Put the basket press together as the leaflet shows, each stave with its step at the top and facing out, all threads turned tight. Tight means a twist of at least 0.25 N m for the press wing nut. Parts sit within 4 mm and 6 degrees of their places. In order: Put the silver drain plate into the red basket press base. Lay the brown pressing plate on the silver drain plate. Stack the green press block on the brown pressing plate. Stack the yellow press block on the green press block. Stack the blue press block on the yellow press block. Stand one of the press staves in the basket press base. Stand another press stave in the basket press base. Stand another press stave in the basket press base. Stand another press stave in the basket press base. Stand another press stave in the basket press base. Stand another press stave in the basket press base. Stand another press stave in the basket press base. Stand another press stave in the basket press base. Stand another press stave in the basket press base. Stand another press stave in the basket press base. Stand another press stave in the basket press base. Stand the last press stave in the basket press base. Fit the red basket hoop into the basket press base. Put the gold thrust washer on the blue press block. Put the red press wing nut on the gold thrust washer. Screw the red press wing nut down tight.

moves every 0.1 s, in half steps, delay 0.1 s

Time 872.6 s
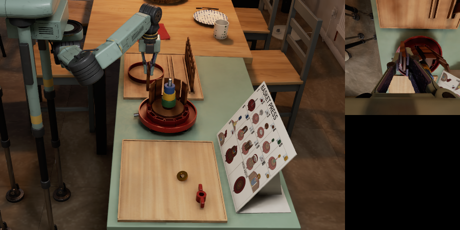C536 R493746658501600500600499508011e433706589

R484500411e415494485
R508502443e467502494
R531506468
R538506489
R533504498
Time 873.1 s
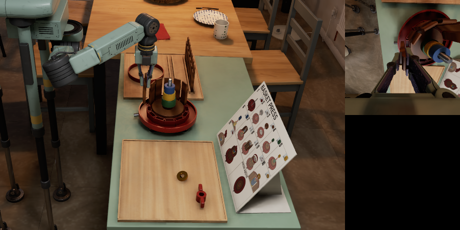C536 R494746640500600501600500509011e425706587

R518500502
hold
hold
hold
R500512500
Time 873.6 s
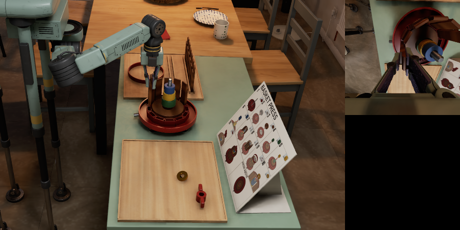C536 R498746640500600500600500509011e427706588

R500524502
R500530502
R500532500
R500532500
R500532500
